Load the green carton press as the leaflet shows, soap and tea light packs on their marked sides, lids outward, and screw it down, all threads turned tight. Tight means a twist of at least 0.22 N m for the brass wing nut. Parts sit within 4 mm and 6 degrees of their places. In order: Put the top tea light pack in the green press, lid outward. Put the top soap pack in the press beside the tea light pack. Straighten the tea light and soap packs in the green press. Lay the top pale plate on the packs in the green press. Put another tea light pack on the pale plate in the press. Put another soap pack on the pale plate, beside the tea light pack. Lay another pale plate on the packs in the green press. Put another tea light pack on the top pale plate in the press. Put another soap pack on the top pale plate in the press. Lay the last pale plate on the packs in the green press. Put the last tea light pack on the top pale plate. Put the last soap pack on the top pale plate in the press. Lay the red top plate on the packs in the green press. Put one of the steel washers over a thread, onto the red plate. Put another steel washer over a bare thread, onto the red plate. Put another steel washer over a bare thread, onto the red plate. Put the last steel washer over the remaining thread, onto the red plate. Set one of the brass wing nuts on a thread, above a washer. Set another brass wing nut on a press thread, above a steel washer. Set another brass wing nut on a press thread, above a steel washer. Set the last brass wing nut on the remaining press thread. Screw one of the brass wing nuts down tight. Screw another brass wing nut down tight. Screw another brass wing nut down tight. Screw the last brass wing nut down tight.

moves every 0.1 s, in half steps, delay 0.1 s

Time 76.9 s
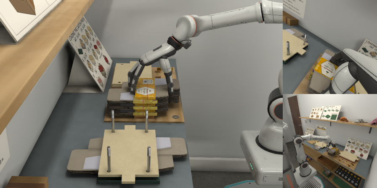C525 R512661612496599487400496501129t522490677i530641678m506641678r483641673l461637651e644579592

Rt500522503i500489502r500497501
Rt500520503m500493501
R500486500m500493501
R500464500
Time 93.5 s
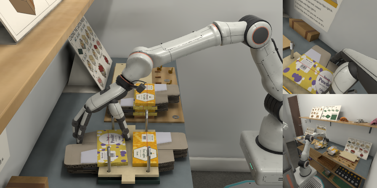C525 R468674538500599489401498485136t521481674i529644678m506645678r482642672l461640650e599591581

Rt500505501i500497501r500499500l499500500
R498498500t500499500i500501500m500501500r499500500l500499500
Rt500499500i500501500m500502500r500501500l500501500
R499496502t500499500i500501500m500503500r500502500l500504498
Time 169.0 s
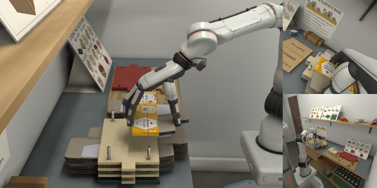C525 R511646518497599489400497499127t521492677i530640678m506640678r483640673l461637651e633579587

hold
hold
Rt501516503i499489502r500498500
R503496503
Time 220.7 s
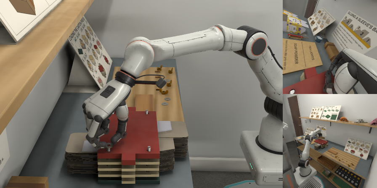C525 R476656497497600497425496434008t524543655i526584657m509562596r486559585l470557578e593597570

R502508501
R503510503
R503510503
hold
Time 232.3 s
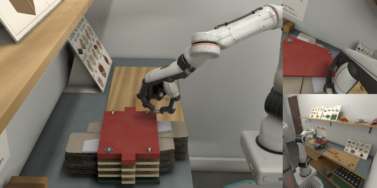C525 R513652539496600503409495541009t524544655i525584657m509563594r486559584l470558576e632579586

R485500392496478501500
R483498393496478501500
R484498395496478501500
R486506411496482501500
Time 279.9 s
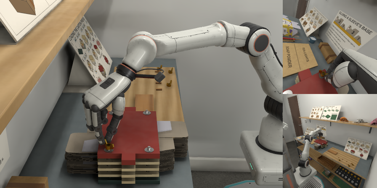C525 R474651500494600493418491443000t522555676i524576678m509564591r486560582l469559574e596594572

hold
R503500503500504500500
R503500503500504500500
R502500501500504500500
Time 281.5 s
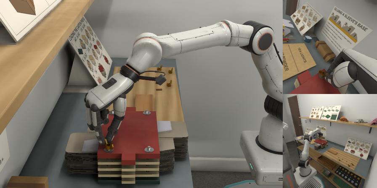C525 R474651500493600493412491453000t522555676i524576678m509564591r486560582l469559574e598593571

R503502503502504500500
hold
R502504501500500500500
hold
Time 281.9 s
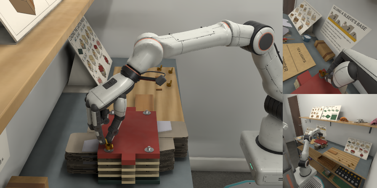C525 R474651500493600494411491455000t522555676i524576678m509564591r486560582l469559574e598593571

hold
Rt501504499i501495498
Rt500501500i500498500
Rt500499500i500501500
Rt500499500i500501500
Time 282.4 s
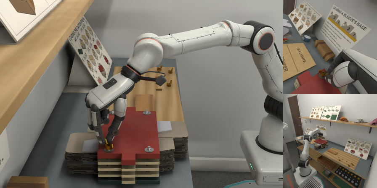C525 R474652501493600494411491455000t522554676i523577679m509564591r486560582l469559574e598593571

R502498501t500498500i500502500
Rt500498500i499502500
Rt500494500i499507500m500499502r500499502l500499502
Rt500489500i498512499m500499507r500500504l500500504
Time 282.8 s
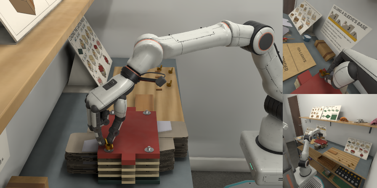C525 R474652501493600494411491455000t522552676i523578679m509564591r486560582l469559574e598593571

Rt500484500i499516499m500501506r500500505l501498507
Rt500485500i499515500m499501506r500500505
Rt500492500r500500504l500499503
Rm500500503r500500503l500500502
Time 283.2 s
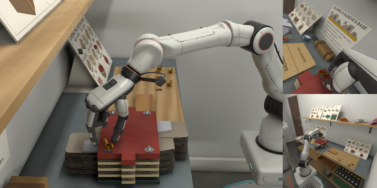C525 R474652500493600494411491455024t522535676i522596678m509564599r486560588l470557581e598593571

Rm500500503r500500503l500500502
Rr500499502
Rm500500502r500499502l501499501
Rm500499502l501499501
Rr500499502l501499501
R502496501m500499502
R502492501m500499502r500499501
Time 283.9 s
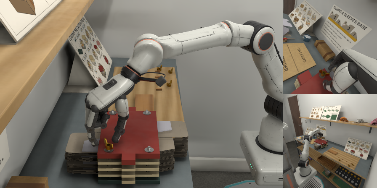C525 R474652500493600494411491455026t522534676i522599678m509562604r486558593l470555584e598593571

R503476503
R503462503
R502458501
R502466501
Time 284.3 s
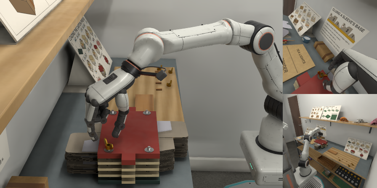C525 R474646501493600494411491455025t522534676i522599678m509562605r486557594l470555584e599593571

R500480502
hold
hold
R502498501
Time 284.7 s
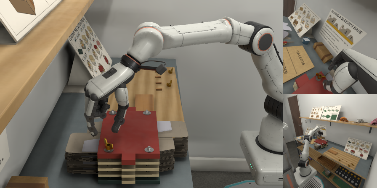C525 R474643501493600494411491455025t522534676i522599678m509562605r486557594l470555584e598593571

hold
hold
R503496503
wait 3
R512498530500504500500
R523498558500510500500
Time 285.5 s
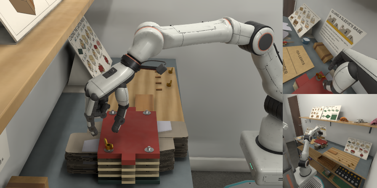C525 R474643501493600494411491455025t522534676i522599678m509562605r486557594l470555584e600592572

R531494583500514500500
R535498598500516500500
R536498602502518500500
R539498604501518498500
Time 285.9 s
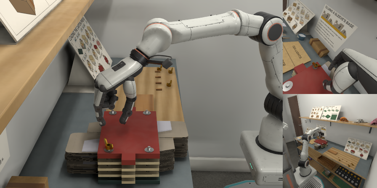C525 R481643520492599494407490466025t522534676i522599678m509562605r486557594l470555584e613584582

R539498604501518498500
R539498606503518497500
R538498602503518497500
R539498604503518497500
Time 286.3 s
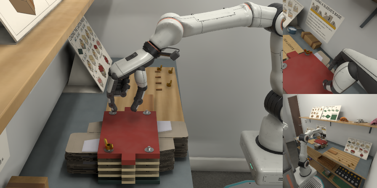C525 R489643543492600495403491479025t522534676i522599678m509562605r486557594l470555584e627580589

R539498604503518497500
R537498604503518497500
R537498604503518497500
R536498602504518499500
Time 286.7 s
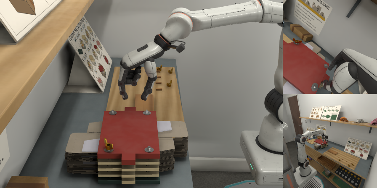C525 R497643565492600496401491492025t522534676i522599678m509562605r486557594l470555584e639579593

R537498604504518499500
R537498604503518497500
R537498606503518497500
R536498602501518498500
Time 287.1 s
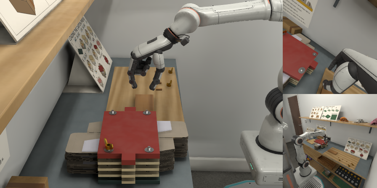C525 R504643585492600498400492504025t522534676i522599678m509562605r486557594l470555584e647579593

R536500600503518497500
R539500604503518497500
R536498602504518499500
R537498604503518497500
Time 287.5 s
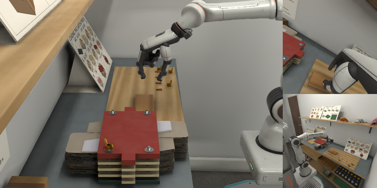C525 R513643610492600499402492519025t522534676i522599678m509562605r486557594l470555584e655580590

R537498604503518497500
R534498603504518499500
R537500604504518499500
R536500602503518497500
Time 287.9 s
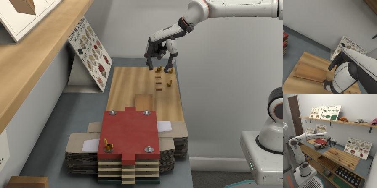C525 R520643630492600500405492531025t522534676i522599678m509562605r486557594l470555584e655580588

R536502602501518498500
R535506605501518498500
R533522599503516497500
R532542593504514499500
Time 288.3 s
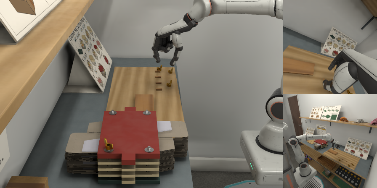C525 R529644653493600501410493543025t522534676i522599678m509562605r486557594l470555584e652579586

R529562581504512499500
R525576572504508499500
R520584563504506499500
R519586559502506500500
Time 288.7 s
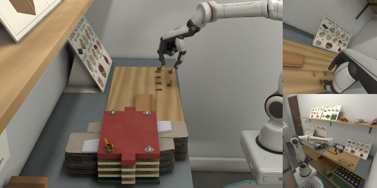C525 R536659673494600502414494551025t522534676i522599678m509562605r486557594l470555584e645579590

R516568546502504500500
R512548532
R506524517502502501500
hold
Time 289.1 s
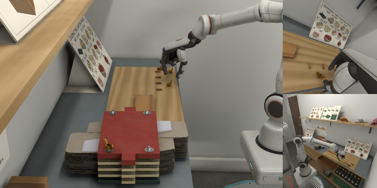C525 R539671681494600503415494552025t522534676i522599678m509562605r486557594l470555584e641579594

hold
R500498498502500500500
hold
hold
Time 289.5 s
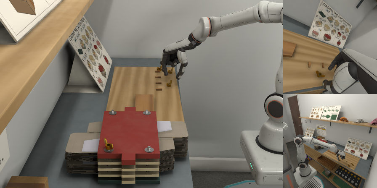C525 R539672682494600503415493553025t522534676i522599678m509562605r486557594l470555584e641579594

hold
hold
R500500498
hold
R500500498
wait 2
R498510499t500502500i500497500
R497520497t500504500i500494500
